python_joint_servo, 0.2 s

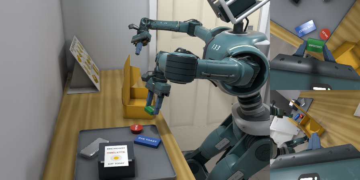R joints 105 72 -99 86 -39 76 -40, 482 -309 1038, 14 76 -64, 80 -46 -38, 0. L joints 109 43 -107 130 -95 86 -59, 372 167 925, 22 15 -96, 57 -82 0, 53. Torso joints 336. Base. Camera 317 1197 1425, 11 -92 -38, -99 -12 -1
right.servo_j([1.833, 1.265, -1.722, 1.508, -0.683, 1.323, -0.705])
right.gripper.move(0.000)
left.servo_j([1.908, 0.750, -1.875, 2.276, -1.660, 1.497, -1.026])
left.gripper.move(0.053)
torso.move(0.336)
base.move(0.000, 0.000, 0.000)

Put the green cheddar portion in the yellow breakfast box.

right.servo_j([1.832, 1.266, -1.722, 1.508, -0.682, 1.322, -0.708])
left.servo_j([1.868, 0.529, -1.831, 2.162, -1.658, 1.454, -1.072])
left.gripper.move(0.051)
